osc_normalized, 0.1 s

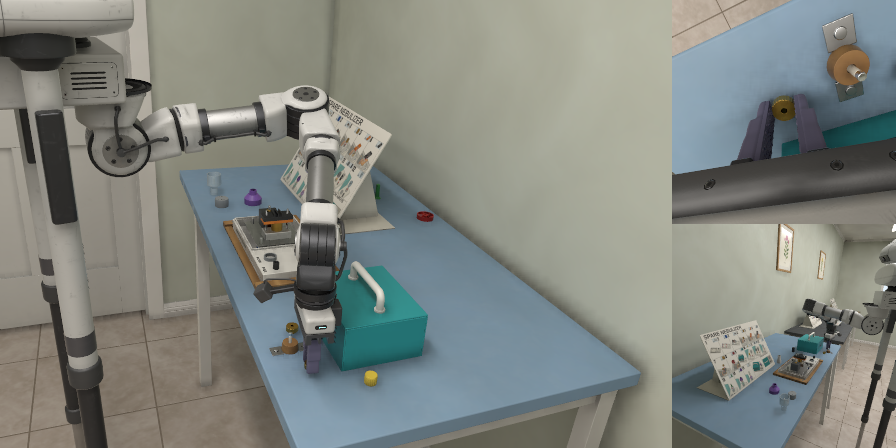R 448 -389 859, 1 0 -100, 32 95 0, 22. Base. Camera 13 -1093 1490, 50 76 -41, 85 -52 7

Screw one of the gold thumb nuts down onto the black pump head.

[-0.001, 0.000, 0.011, 0.000, 0.000, 0.000, 1.00, 0.000, 0.000, 0.000]
